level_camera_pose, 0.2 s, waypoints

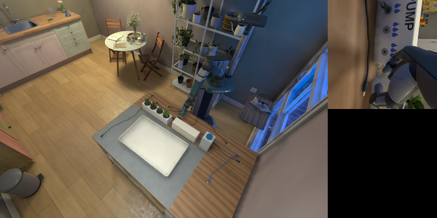R 177 1274 955, -59 78 20, -12 16 -98, 17, tips 17 24 106, 17 70 107, 6 44 74. Base. Camera 2159, 1 77 63, 100 -2 0
R544818489441578520488516402017t500500500i500500500m500500500 B500500500

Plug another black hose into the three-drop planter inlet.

R539821493443580520476508403017t500499500
